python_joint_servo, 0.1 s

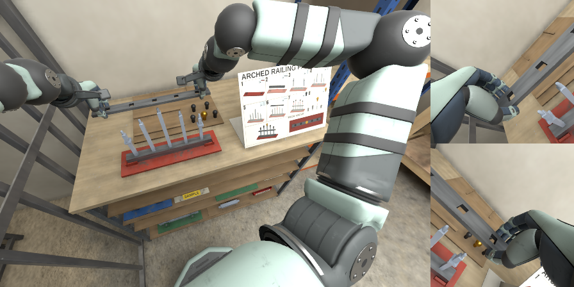R joints 146 41 60 110 71 2 -13, 533 -223 270, 16 3 -99, 97 -20 15, 25, tips 13 19 104, 17 57 105, 4 57 105, -10 57 102. L joints 156 -3 20 94 7 -16 1, 590 47 270, 14 -8 -99, -97 21 -15, 25, tips 13 -19 104, 18 -57 105, 3 -57 105, -11 -57 102. Torso joints 698. Base. Head -30 52. Camera 120 -39 575, 54 -31 -78, -50 -86 0
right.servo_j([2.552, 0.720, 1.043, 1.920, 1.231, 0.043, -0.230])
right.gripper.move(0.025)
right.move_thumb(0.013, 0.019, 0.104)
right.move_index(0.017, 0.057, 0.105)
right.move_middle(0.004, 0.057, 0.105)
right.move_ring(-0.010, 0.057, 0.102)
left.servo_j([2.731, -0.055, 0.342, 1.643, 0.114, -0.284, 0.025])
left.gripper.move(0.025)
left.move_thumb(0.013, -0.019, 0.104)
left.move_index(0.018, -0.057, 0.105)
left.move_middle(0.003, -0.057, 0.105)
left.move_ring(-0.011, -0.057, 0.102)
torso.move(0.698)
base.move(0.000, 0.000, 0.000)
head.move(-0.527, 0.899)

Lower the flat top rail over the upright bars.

right.servo_j([2.546, 0.720, 1.040, 1.928, 1.227, 0.052, -0.220])
right.gripper.move(0.011)
right.move_thumb(0.014, 0.039, 0.098)
right.move_index(0.018, 0.046, 0.102)
right.move_middle(0.004, 0.052, 0.104)
right.move_ring(-0.010, 0.054, 0.101)
left.servo_j([2.726, -0.054, 0.341, 1.650, 0.113, -0.273, 0.026])
left.gripper.move(0.011)
left.move_thumb(0.015, -0.039, 0.099)
left.move_index(0.017, -0.046, 0.103)
left.move_middle(0.004, -0.052, 0.103)
left.move_ring(-0.010, -0.053, 0.101)
